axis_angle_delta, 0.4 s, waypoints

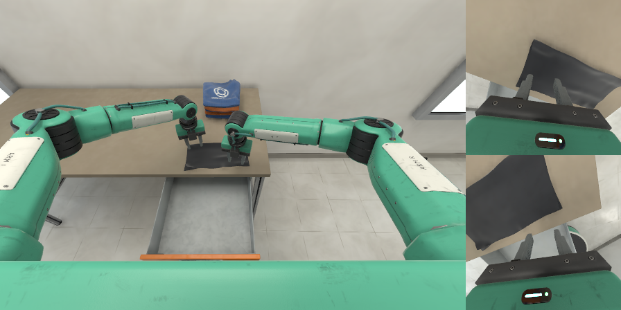R 601 -15 880, 3 1 -100, -24 -97 -2, 45. L 688 171 879, 1 -2 -100, 29 -96 2, 45. Base. Head 0 52. Camera 133 1 1519, 61 0 -79, 0 -100 0

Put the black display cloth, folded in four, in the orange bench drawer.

right position: 1.3 4.3 -1.2; rotation: -0.06 -0.07 1.00 9.7
left position: 4.3 -4.1 -1.1; rotation: 0.07 0.30 -0.95 11.4
base: 0.0 0.0 0.0
